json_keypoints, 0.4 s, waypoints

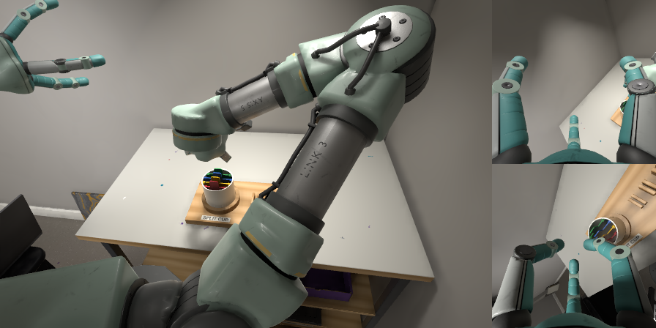R 476 -236 270, 71 -4 -71, -65 34 -68, 35, tips 0 -26 147, 22 13 147, -22 13 147. L 486 -25 527, 61 -79 -7, -79 -61 -3, 142, tips 0 82 147, 71 -41 147, -71 -41 147. Camera -64 -255 672, 74 -9 -66, -18 -98 -6
{"right": {"points": [390.8, -230.8, 354.8, 493.7, -245.6, 288.7, 457.6, -226.6, 251.3], "thumb": [0.0, -25.9, 146.6], "index": [22.1, 12.9, 146.8], "middle": [-22.1, 12.7, 146.6]}, "left": {"points": [412.5, 68.8, 535.3, 422.3, -75.2, 524.0, 550.2, 24.3, 529.3], "thumb": [0.0, 82.0, 146.6], "index": [71.1, -41.0, 146.5], "middle": [-71.1, -41.0, 146.5]}}

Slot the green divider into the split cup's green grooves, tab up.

{"done": true}
